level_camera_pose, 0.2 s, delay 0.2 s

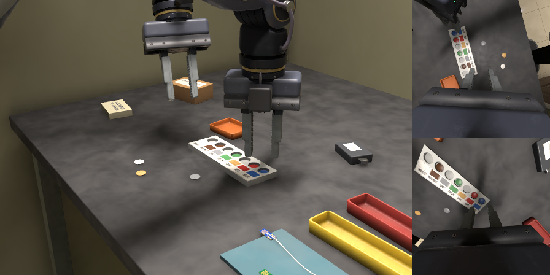R 77 340 737, 0 100 0, 98 0 -20, 30. L -50 282 850, 9 91 -41, -97 -1 -22, 30. Camera 393, -1 40 92, 100 3 0
R519585434500600500598500480030 L488571463509591459403499478030

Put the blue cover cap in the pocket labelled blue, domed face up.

R513570424500600500598500480030 L488571462
